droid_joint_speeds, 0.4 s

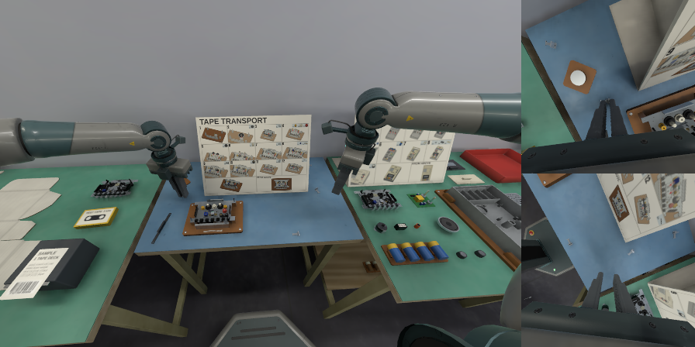R joints 107 56 -103 125 -82 86 12, 488 -281 134, 0 0 -100, 83 -56 0, 24. L joints 101 45 -114 106 -87 72 45, 587 265 27, 0 0 -100, -24 -97 0, 10. Torso joints 629. Base. Camera 137 -6 557, 71 -5 -70, -7 -100 0

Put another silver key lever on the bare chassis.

[0.00, 0.00, 0.00, 0.00, 0.00, 0.00, 0.00, 0.81, -0.01, 0.00, 0.00, 0.00, -0.01, -0.01, 0.01, 0.92, 0.000, 0.000, 0.000, 0.000]
